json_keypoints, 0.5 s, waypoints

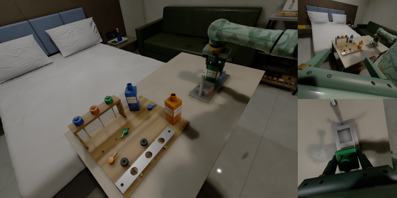R -21 -706 118, -21 -19 -96, -65 76 0, 58. L 395 108 425, 14 -93 -35, -99 -13 -6, 110. Base. Camera 350 -117 509, -1 -74 -67, -99 12 -12
{"right": {"points": [3.9, -683.8, 232.8, 3.8, -735.7, 117.8, -46.7, -676.5, 117.5]}, "left": {"points": [377.5, 218.7, 466.9, 330.4, 98.9, 421.4, 459.1, 116.2, 428.7]}, "base": [0.0, 0.0, 0.000]}

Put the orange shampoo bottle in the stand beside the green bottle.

{"right": {"points": [29.7, -659.0, 332.1, 32.0, -711.3, 217.4, -21.1, -654.5, 216.8]}, "left": {"points": [377.7, 218.9, 466.8, 330.7, 99.2, 421.3, 459.3, 116.4, 428.6]}}
